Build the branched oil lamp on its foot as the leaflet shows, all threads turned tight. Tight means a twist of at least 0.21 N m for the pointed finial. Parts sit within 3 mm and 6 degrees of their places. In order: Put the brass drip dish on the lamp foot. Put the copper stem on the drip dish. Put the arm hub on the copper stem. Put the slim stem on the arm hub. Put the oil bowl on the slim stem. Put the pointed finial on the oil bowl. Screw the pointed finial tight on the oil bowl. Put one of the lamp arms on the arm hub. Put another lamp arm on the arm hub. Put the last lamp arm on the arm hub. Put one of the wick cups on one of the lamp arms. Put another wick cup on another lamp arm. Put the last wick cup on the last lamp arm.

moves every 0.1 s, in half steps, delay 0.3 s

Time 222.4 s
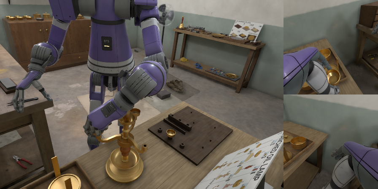C529 R396610412533591473437500423096t515488623i521606624m504606625r487607622e375585515 L469603369478592532577496563029t514483624i515423626m506456565r489458558e519569437

Lr500500502
hold
hold
L504488495t500502500i500498500
L508474487
L518460476
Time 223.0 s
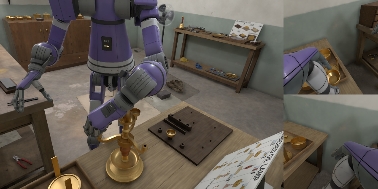C529 R396610412533591473437500423096t515488623i521606624m504606625r487607622e375585515 L469603369478592532577496563030t514484624i515422626m506456574r490460566e519569437

L526452463500498500500t501501500
L540454449500490500500
L551458436500482500500
L558468436500476500500t500501500
L562478449500472500500
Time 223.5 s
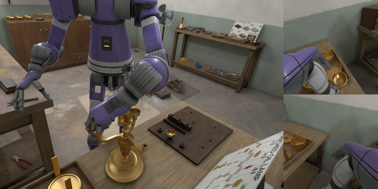C529 R396610412533591473437500423096t515488623i521606624m504606625r487607622e375585515 L473595364478592532577496564033t515486624i515420626m506456574r490460566e520563433

L568496476498470501500
L571510505497468499500
L573526533497468499500
L576532552498470501500
L575536561499470503500
